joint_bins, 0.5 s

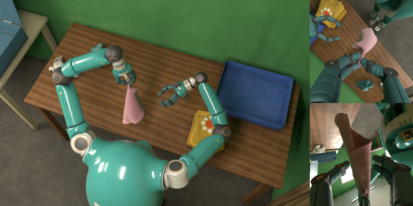R joints 82 48 -41 82 -41 90 35, 430 -32 323, -54 73 -41, -84 -50 21, 49, tips 0 -34 145, 12 33 146, -12 33 147. L joints 137 66 -68 95 -50 107 -154, 376 122 495, 3 -14 -99, -70 70 -12, 0, tips 0 5 142, 12 -9 145, -12 -8 145. Torso joints 453. Base. Camera -292 -304 1775, 42 18 -89, 34 -94 -3

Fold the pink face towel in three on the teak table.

129 92 130 87 133 163 68 101 128 128 128 128 128 128 128 128 128 123 123 136 133 136 128 84 0 128 128 128 128 128 128 128 128 128 128 128 128 128
